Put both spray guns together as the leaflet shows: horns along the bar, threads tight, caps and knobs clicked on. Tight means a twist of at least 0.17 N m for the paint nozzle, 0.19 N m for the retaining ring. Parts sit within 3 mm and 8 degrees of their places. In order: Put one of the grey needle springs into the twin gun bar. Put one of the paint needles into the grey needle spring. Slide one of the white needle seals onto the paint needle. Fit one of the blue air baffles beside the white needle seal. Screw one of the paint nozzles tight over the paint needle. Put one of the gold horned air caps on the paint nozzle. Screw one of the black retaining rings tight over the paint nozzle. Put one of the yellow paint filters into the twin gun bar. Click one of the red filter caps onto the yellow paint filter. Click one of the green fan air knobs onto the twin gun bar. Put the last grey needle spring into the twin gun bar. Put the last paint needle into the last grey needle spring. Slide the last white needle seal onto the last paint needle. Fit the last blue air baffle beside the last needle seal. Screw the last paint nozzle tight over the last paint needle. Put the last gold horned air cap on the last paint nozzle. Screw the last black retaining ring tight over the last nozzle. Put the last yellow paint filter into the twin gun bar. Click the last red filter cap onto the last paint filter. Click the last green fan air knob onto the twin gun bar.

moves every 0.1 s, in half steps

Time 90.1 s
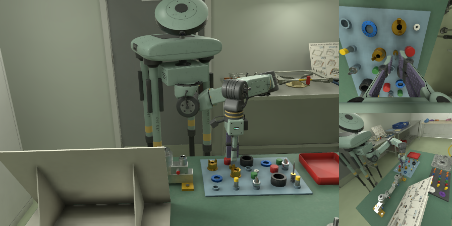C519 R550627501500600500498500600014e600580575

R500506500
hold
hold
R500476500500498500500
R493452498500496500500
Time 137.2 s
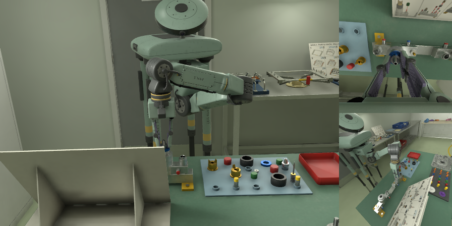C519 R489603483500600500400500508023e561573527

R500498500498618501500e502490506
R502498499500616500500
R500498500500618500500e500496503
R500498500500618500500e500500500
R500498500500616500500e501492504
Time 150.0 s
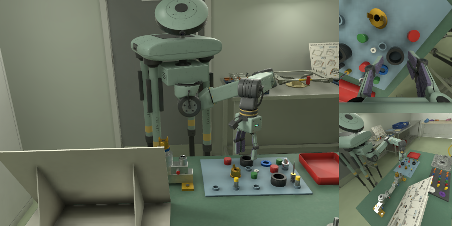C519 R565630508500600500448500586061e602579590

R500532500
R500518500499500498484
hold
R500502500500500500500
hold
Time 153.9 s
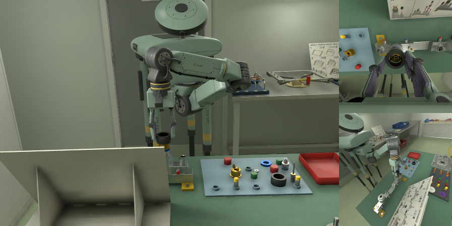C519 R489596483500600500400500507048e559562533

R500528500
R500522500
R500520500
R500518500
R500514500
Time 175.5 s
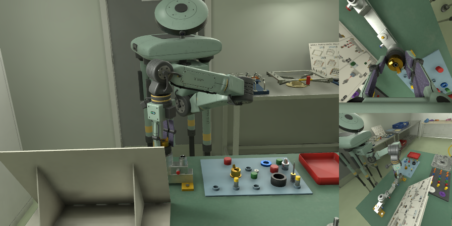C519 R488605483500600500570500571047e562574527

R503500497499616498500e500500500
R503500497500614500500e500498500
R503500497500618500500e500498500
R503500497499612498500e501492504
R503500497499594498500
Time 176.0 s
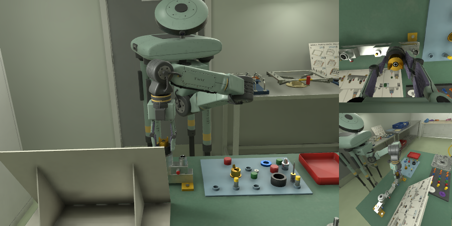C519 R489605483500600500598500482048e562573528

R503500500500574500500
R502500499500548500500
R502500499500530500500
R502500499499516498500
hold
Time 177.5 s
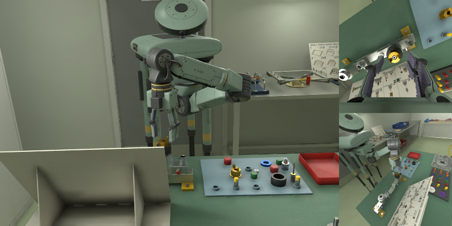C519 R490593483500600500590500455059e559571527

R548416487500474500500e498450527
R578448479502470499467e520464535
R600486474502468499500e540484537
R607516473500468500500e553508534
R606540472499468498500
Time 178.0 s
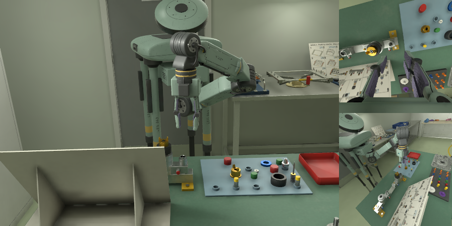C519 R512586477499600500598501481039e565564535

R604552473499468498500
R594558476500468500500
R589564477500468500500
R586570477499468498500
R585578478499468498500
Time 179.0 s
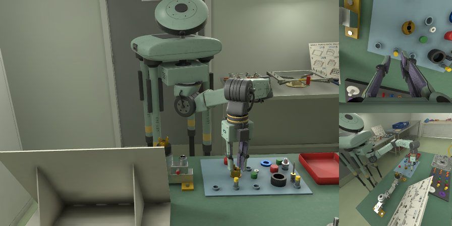C519 R546620468500600500596500527026e585578547

R502510499500498500500
hold
hold
R500516500
R501532502
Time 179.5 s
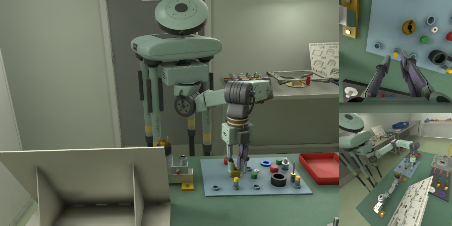C519 R547622468500600500596500528026e585579547

R501538502
R501532502
R498524501
R500518500500500500484
R500510500
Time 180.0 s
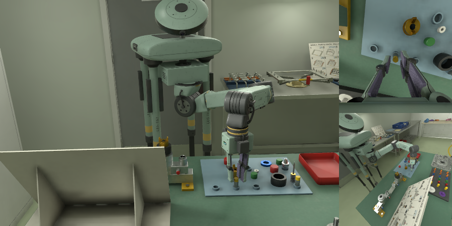C519 R547629468500600500596500528023e587583547

R500506500
hold
hold
hold
R500500500500500500496
hold
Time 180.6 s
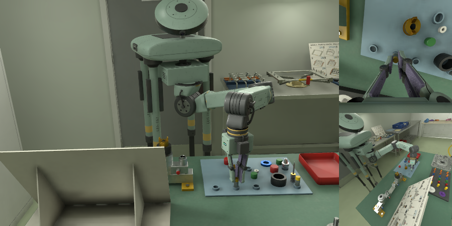C519 R547629468500600500596500528013e587583547

hold
R500478500
R496452501500498500500
R478426508500490500500
R456420515500482500500
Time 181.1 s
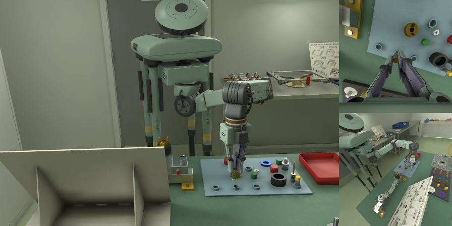C519 R544619469500600500595500532013e585579547

R435418521499476498500
R423426526500476500500
R414436528500476500500
R411442530501476502500
R405448532501476502500
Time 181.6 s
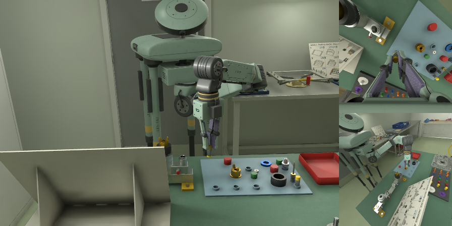C519 R523601476500600500586500552013e577567545

R405458532501476502500
R407480531500478500500
R417500528501480502500e472500474
R448520519501486502500e488518476
R479532506501492502500
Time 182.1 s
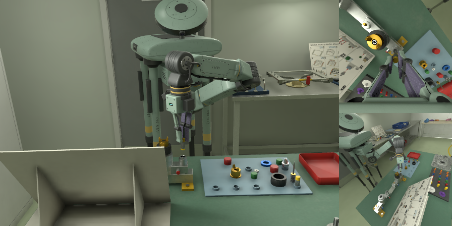C519 R504600483500600500576500565013e569563540

R497524500
R502510499
hold
hold
R500512500
R501524502
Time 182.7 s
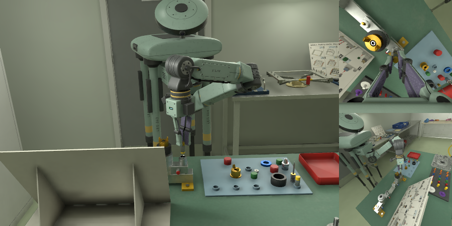C519 R504603482500600500575500566013e570565539

R501528502
R500522500
R499526498
R500534500
R500530500
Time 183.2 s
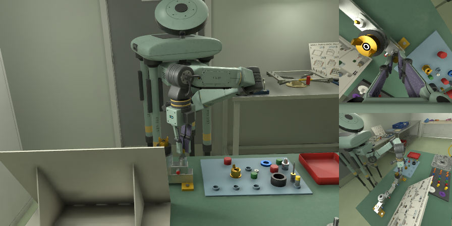C519 R504610483500600500575500566013e572568539

R500518500
R500508500
hold
hold
R500502500500500500511
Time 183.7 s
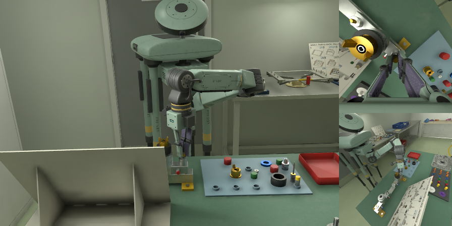C519 R504612483500600500575500566012e573569539

hold
hold
hold
hold
hold
R500486500
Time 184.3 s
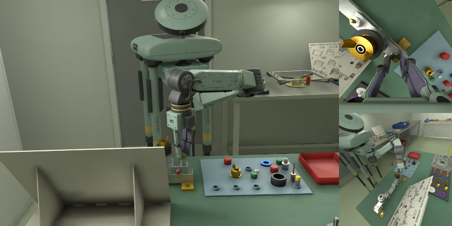C519 R504613483500600500575500566024e573569539

R500464500
R516448510500494500500
R544448529500484500500
R570462546500474500515
R588484558500472500500
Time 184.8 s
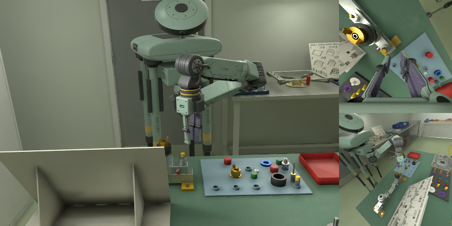C519 R514602489500600499566501575028e577565546

R593504561502472499500
R594518563502470499500
R591528563502470499500
R589536559503472500500e552520594
R586546556503472500500
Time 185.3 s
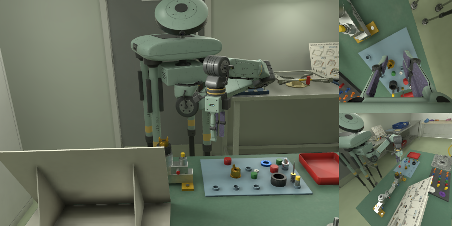C519 R538608505500600500545500589039e593568569

R576554550500474500500
R554558536500478500500
R529552520502486499500
R511538507502492499500
hold
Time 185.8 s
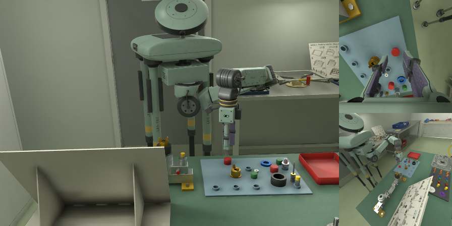C519 R547620511500600500532500595039e600575583

hold
hold
hold
R500524500
R502548499
R502564499
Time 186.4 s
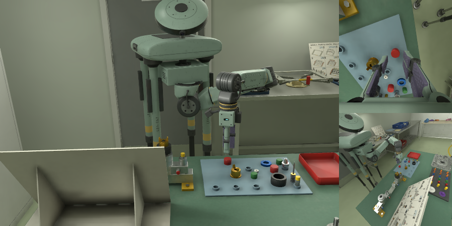C519 R547624511500600500532500595039e601577583

R502558499
R498544501
R500526500500500500484
R500512500
R500506500
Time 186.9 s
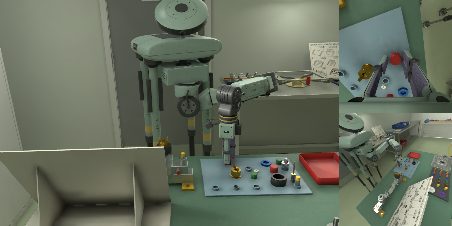C519 R548634511500600500532500595033e602582583

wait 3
R500502500500500500495
hold
hold
R499478498
R493452495500498500500
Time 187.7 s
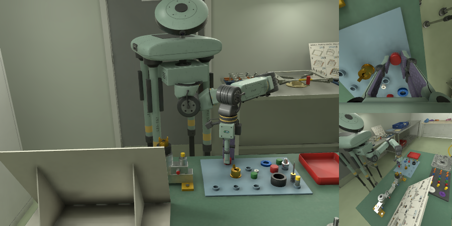C519 R548633511500600500532500595027e602581583

R473430483500490500500
R451422468500484500500
R430424454500482500500
R422434447500482500500
R418442446500482500500e449470410
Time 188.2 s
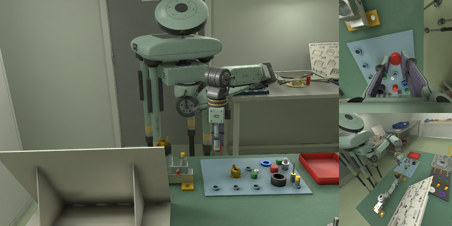C519 R534615502500600500520500598027e593568569

R415446442498482501500e446480410
R411452441498482501500e438478414
R411456441498480501500e433488410
R412464442498482501500e431494414
R422478447498484501500e435490432
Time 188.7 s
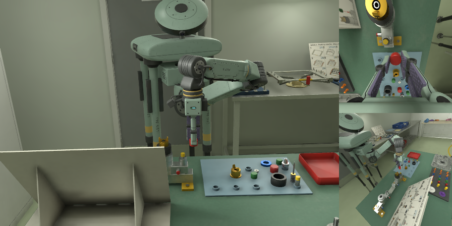C519 R512603488500600501504499600027e577565546

R444498463499488498500
R469518481
R492520493498498501500
hold
hold
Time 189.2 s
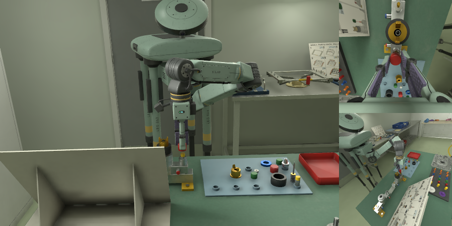C519 R504604482500600500498500600027e571564540

hold
R500516500
R501528502500500500490
R501532502
R500528500
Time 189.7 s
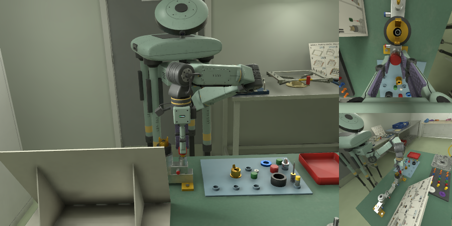C519 R504608483500600500498500600026e572566540

R500522500
R500516500
R500512500
R500512500
R500516500
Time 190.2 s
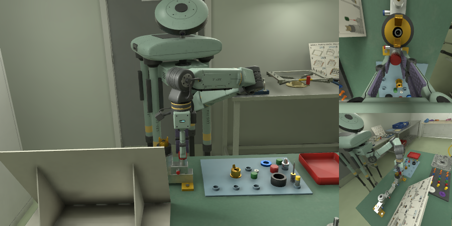C519 R504612483500600500498500600026e573567540

R500520500
hold
hold
R500512500
R500504500
R500500500
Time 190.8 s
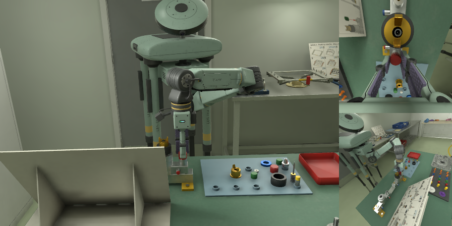C519 R504612483500600500498500600026e573567540

R500496500
hold
hold
R500496500500500500511
hold
R500496500
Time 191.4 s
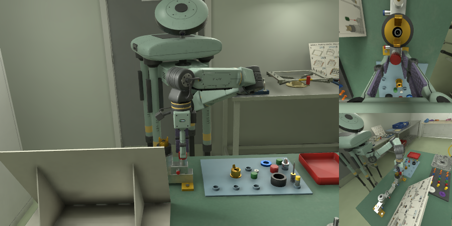C519 R504611483500600499498501600035e573567540

hold
hold
hold
R500488500
R500468500
R518452501500492500500
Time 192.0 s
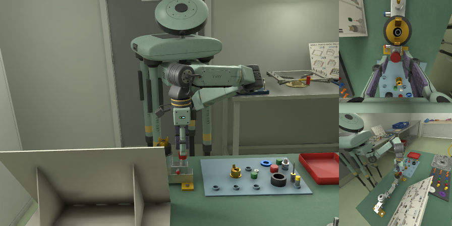C519 R504607483500600500498500600037e572566540

R552450501500480500500
R585464501500472500496
R601482501500468500500
R605500503502468499500
R611512504502468499500
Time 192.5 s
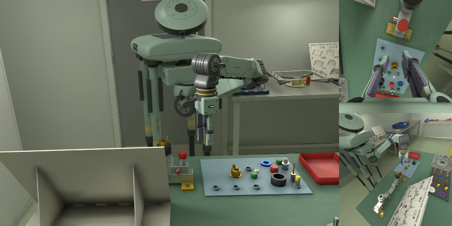C519 R527601483500600500473500596033e580564551

R609518502500468500500
R608522500500468500500
R605528503502468499500
R601534501502470499500
R597542502499468498500
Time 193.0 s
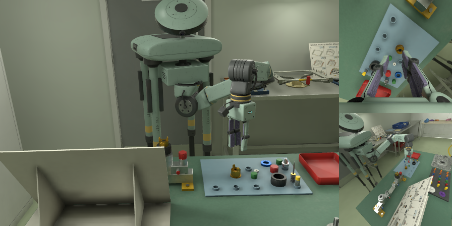C519 R554608483499600500447499585033e590568562

R588552501499470498500
R565554501500476500500
R533548499500484500500
R511534501
R501516502
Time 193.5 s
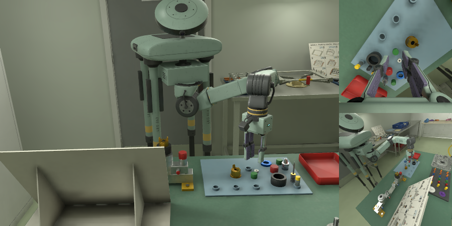C519 R566620484500600500434500575033e595574568

hold
hold
R500524500
R500548500
R500564500
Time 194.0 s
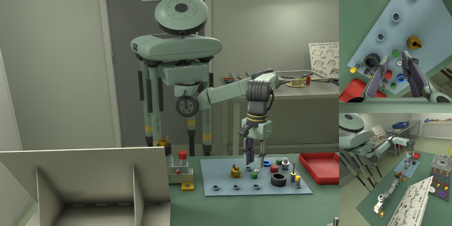C519 R566626484500600500435500576033e596576568

R500560500
R500546500
R500528500500500500483
R500514500
R500506500
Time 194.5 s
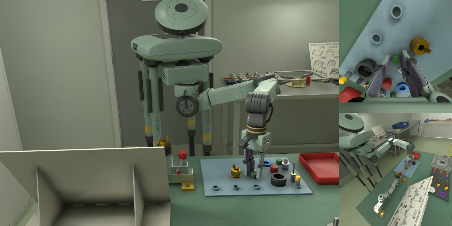C519 R566635484500600500435500576023e597580568

hold
hold
R497476500
R493450501500500500495
R477422500
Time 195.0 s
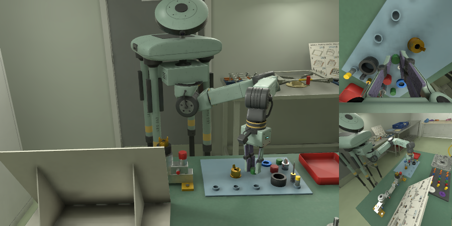C519 R565628484500600500435500576020e597578568

R459410500
R438408499
R423416500
R413426500
R406432498e462468459
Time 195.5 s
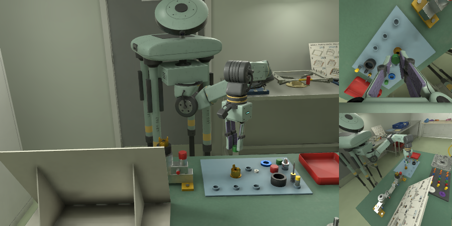C519 R547607484500600500435500576020e589566562

R401440498e463484450
R396446499e457482450
R395454500
R392456500e449482446
R393464498e450496440
